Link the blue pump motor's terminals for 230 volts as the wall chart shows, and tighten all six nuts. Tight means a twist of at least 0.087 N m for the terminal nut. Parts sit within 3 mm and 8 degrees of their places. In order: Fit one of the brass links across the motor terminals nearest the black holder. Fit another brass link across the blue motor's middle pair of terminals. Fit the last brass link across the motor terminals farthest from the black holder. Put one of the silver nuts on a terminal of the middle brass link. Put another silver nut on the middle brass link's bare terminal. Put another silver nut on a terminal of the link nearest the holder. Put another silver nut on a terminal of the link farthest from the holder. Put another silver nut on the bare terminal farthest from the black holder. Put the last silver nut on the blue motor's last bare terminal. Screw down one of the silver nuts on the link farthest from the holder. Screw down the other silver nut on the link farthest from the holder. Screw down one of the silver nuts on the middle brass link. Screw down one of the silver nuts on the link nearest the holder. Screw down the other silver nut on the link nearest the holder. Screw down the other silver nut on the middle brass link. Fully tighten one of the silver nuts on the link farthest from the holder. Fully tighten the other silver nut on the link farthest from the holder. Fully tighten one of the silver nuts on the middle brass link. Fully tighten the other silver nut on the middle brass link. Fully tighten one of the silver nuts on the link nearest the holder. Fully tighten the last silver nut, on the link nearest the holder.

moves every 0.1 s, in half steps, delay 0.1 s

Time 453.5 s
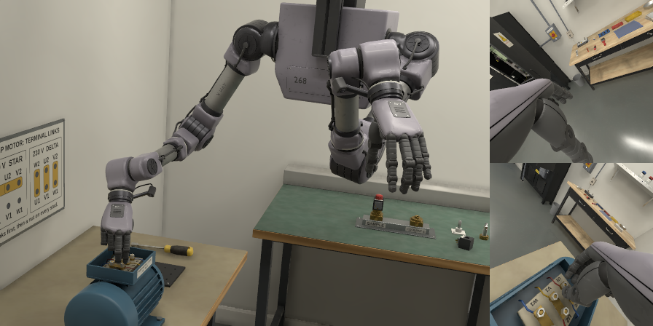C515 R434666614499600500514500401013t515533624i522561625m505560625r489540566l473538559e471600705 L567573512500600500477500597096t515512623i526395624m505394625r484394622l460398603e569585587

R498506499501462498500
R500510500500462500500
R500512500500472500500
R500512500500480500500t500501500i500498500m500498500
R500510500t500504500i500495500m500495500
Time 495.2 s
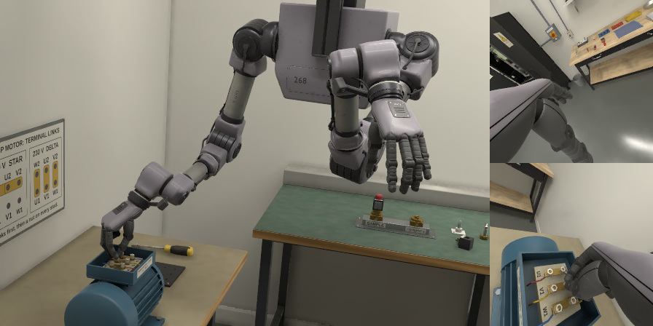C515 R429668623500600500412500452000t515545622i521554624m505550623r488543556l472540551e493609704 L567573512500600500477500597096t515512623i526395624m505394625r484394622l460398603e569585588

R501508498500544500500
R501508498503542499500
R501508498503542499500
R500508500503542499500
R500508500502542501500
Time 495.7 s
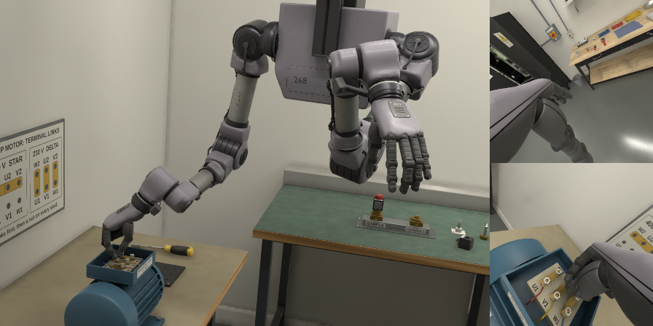C515 R429668623500600499400500491000t515545622i521554624m505550623r488543556l472540551e498612695 L567573512500600500477500597096t515512623i526395624m505394625r484394622l460398603e569585588

R500508500502542501500
R500508500503544499500
R498508499503544499500
R498508499503538499500
R499508502502530501500
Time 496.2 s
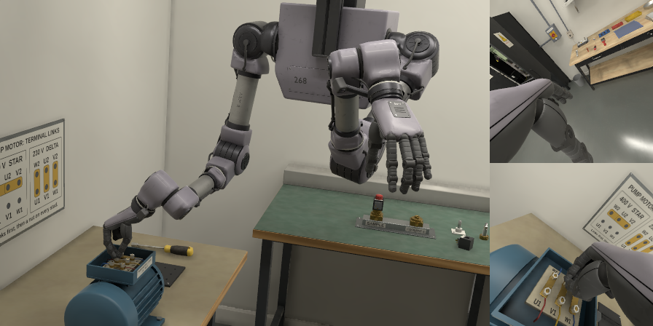C515 R429668622500600499404500529000t514545622i521553624m505550623r488543556l472540551e499613684 L568573512500600500477500597096t515512623i526395624m505394625r484394622l460398603e569585588

R499508502502522501500
R497508501501514498500
R497508501501508498500
hold
Rt502507497i500497499m500500499r500499502l500500502
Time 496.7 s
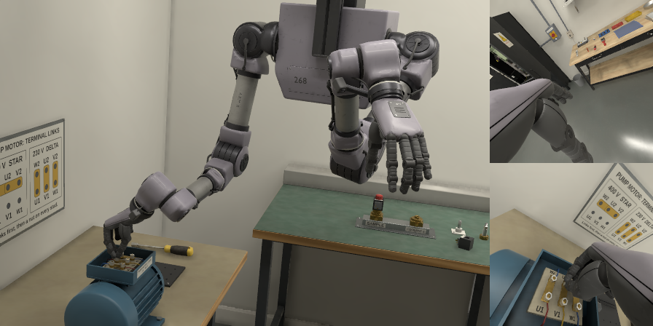C515 R429668622500600499410500543000t514545622i521553624m505550623r488543556l472540551e498613680 L568573512500600500477500597096t515512623i526395624m505394625r484394622l460398603e569585588

R498508499t501497500i500503500m500506501r500499505l501498505
Rt501489502i501507501m500510502r500496507l501498506
Rt501488502m500510502r500498507l500499505
Rt502487503m500506502r500499506l500500504
Rt502487503l500500503
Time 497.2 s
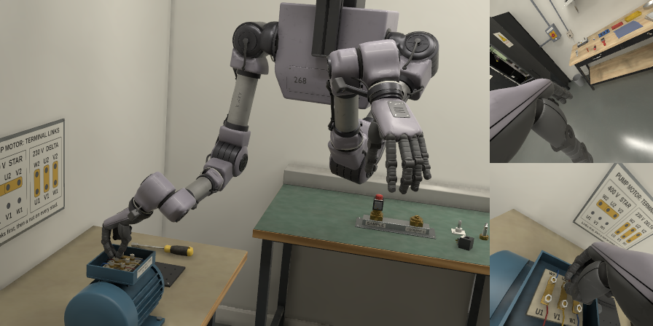C515 R428668622499600499410500543005t514540622i522560625m505560625r489539564l473538557e498613679 L567573512500600500477500597096t515512623i526395624m505394625r484394622l460398603e569585587

Rt501489502i500501500
R500500500t500498500
R500496500t499501500
R502494501t499502500
R500490500t499502500
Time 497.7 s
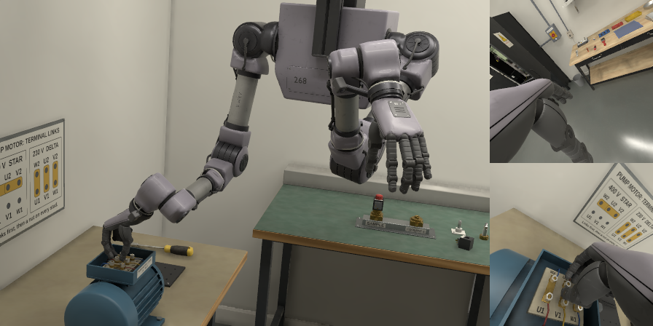C515 R429669622500600500410500543016t515530625i522561625m505561626r489540566l473538560e498613679 L568573512500600500477500597096t515512623i526395624m505394625r484394622l460398603e569585587

R499488502t500502500
R495488513
R490490526
R488494534
R488496532
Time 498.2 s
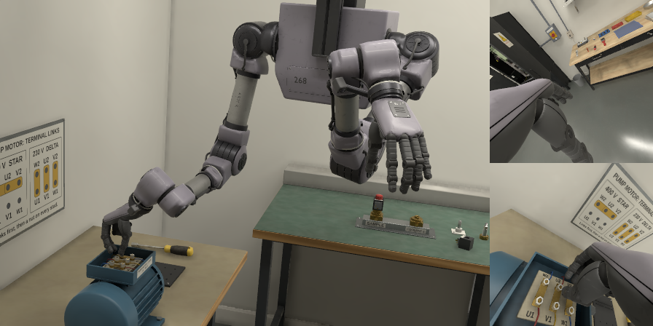C515 R427666626500600500410500543014t515533625i522561625m505561626r489540566l473538560e497613682 L567573512500600500477500597096t515512623i526395624m505394625r484394622l460398603e569585587

R493498519
hold
hold
hold
R503502492500496500500
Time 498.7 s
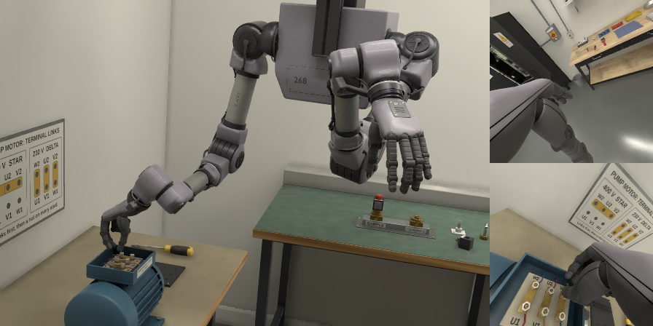C515 R426665629500600500410500543014t515533625i522561625m505561626r489540566l473538560e495612687 L568573512500600500477500597096t515512623i526395624m505394625r484394622l460398603e569585587

R505502485500488500500
R509502476500476500500
R512500473500466500500
R511500476500462500500
R508502484500460500500
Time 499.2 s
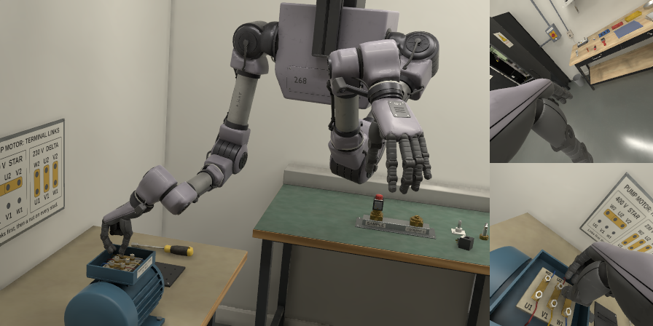C515 R428666624500600500403500524014t515533625i522561625m505561626r489540566l473538560e498613686 L568573512500600500477500597096t515512623i526395624m505394625r484394622l460398603e569585587

R503502491500450500500
R501502498500440500500
R499506502500446500500
R499510502498456499500
R501512498498470499500
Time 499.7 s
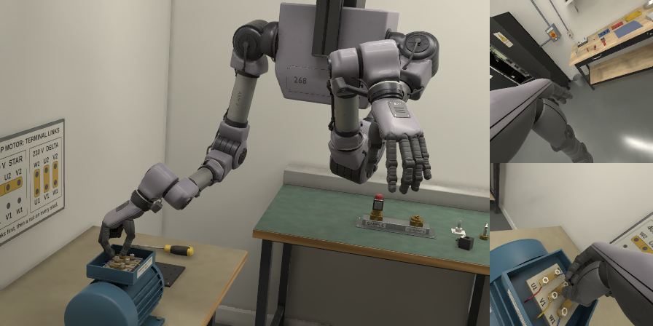C515 R429667623500600501403500478014t515533625i522561625m505561626r489540566l473538560e497611696 L567573512500600500477500597096t515512623i526395624m505394625r484394622l460398603e569585587

R500512500498482499500t500502500i500499500m500498500
R500510500500490500500t500505500i500496500m500494500
R499506502500496500500t500505500
Rt500505500i500496500m500494500
R500502500t500501500i500495500m500494500
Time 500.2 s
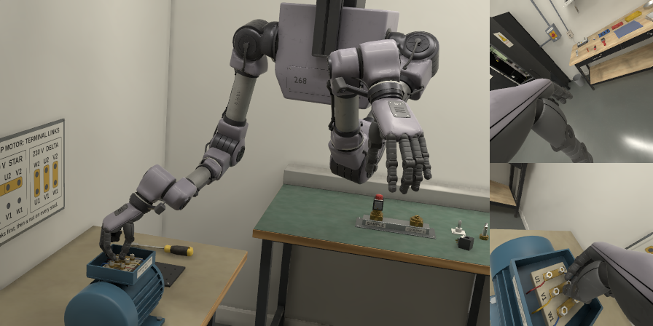C515 R429669622500600500406500465006t515536625i521558625m505556626r489540566l473538560e496610700 L568573512500600500477500597096t515512623i526395624m505394625r484394622l460398603e569585587

Rt500502499i500499500m500499499
R500502500500502500500t501512496i500496498m500496497r500500499l500500499
Rt502522492i499492496m500493495r500500497l500500497
R500500500500502500500t503527488i499488495m500489494
Rt504525489r500500497
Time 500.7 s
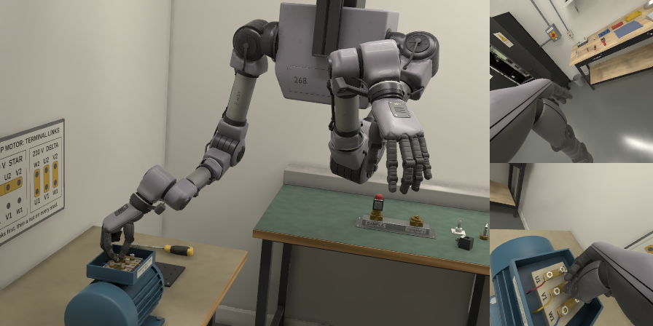C515 R429669622500600500406500466001t514539624i521556625m505553625r489540564l473538558e496610700 L568573512500600500477500597096t515512623i526395624m505394625r484394622l460398603e569585587

R498500499499504502500m500489494r500500497l500500498
R496500499499508502500l500500498
R496500501500510500500r500500497l500500498
R496502501500514500500r500500497l500500498
R496502501500518500500
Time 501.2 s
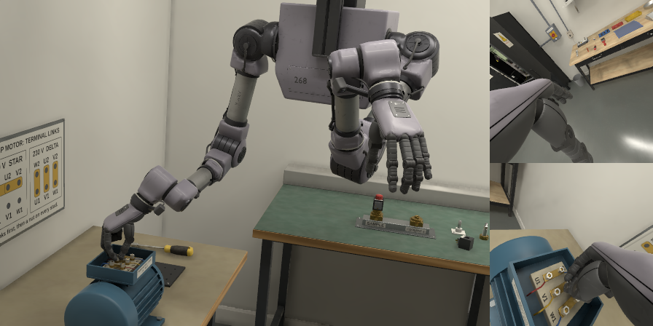C515 R429669622500600500404500472000t514539624i521555625m505553625r489540560l473538555e496611698 L568573512500600500477500597096t515512623i526395624m505394625r484394622l460398603e569585587

R495502502500518500500r500501497l500501498
R495502502500518500500
R497502503502518501500
R496502505502518501500t506525489r500501499l500501498
R496502505500518500500
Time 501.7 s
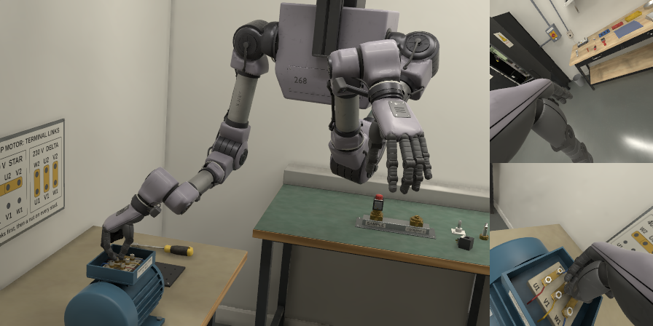C515 R429669622500600500401500488000t513539624i521555625m505553625r488541557l473539553e498612695 L568573512500600500477500597096t515512623i526395624m505394625r484394622l460398603e569585587

R496502505500518500500
R497502503502518501500
R497502501502518501500i499487495m500496498r500501500l500501500
R495502502500518500500i499486494m500502502
R495502502500518500500
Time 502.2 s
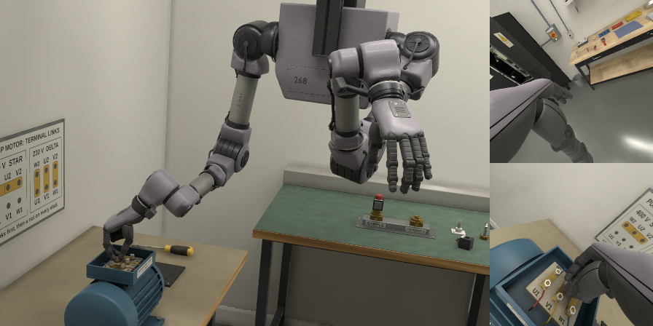C515 R429669623500600500400500504000t514539624i521557625m505546621r488542556l472540551e499612691 L568573512500600500477500597096t515512623i526395624m505394625r484394622l460398603e569585588

R495502502502518501500
R497502501501518503500
R497502503499518502500
R495502502500518500500t508525489i499486494m500502501
R495502502502518501500
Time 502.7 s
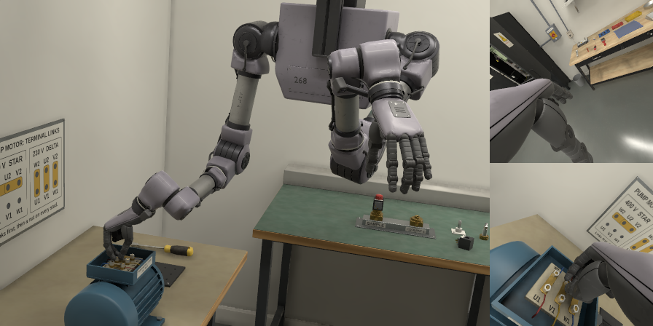C515 R429669623500600499402500520000t512540624i521556625m505547622r488543556l472540551e499613686 L568573512500600500477500597096t515512623i526395624m505394625r484394622l460398603e569585587

R495502502502518501500
R495502502500518500500
R495502502500518500500
R497502503500518500500
R497502503502516501500t510525489i499485494
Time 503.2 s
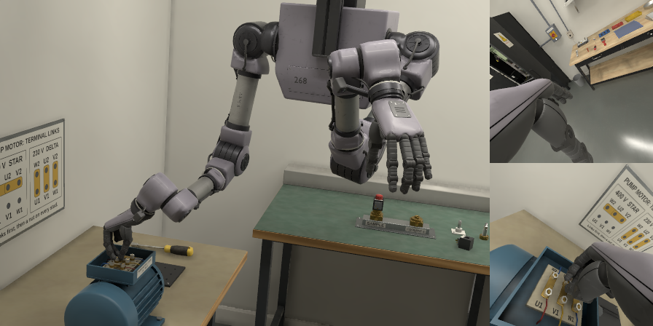C515 R429669623500600500406500535000t512540624i521556625m505548622r488543556l472540551e499613682 L568573512500600500477500597096t515512623i526395624m505394625r484394622l460398603e569585587

R495502502502512501500
R495502502500510500500
Ri499485493m500502502
Rt507519492i499488495m500501501
R496502501t502507498i500496499
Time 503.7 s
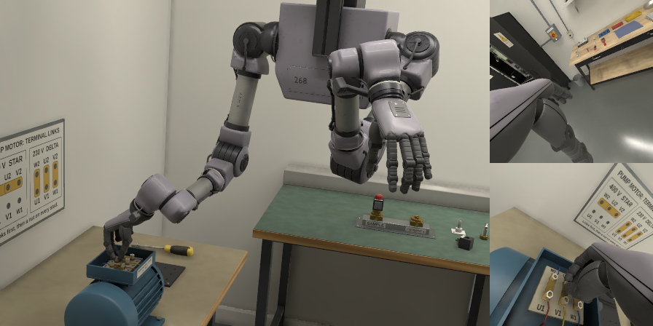C515 R429669622501600500410501543000t514539624i521557625m505548623r488543556l472540551e498613679 L568573512500600500477500597096t515512623i526395624m505394625r484394622l460398603e569585587

R496500499t499500500i500501500m500500499
Rt499500500m500501500
Rt500500499i500501500m500502500
R497496497t500500499i500501500
R497494497t501498500i500503500m500505501
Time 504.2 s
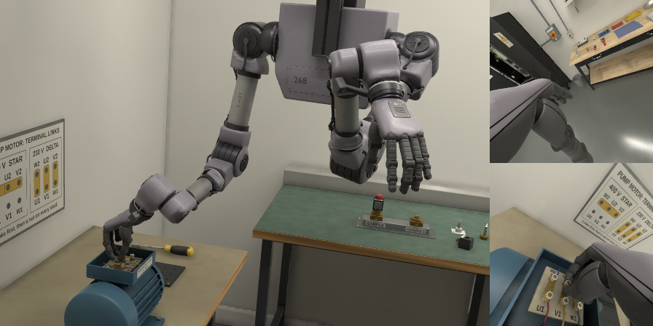C515 R429669623501600500410500543002t512537624i521558625m505548622r488543556l472540551e498613679 L567573512500600500477500597096t515512623i526395624m505394625r484394622l460398603e569585587

R497488497t501496500i500504500m500506501
R497486501i500503500m500506501
R495486513t500498500i500501500m500504500
R490490526t501500500i500499500m500505501r500498504l500498503
R488494534t501500500r500499505l501498505
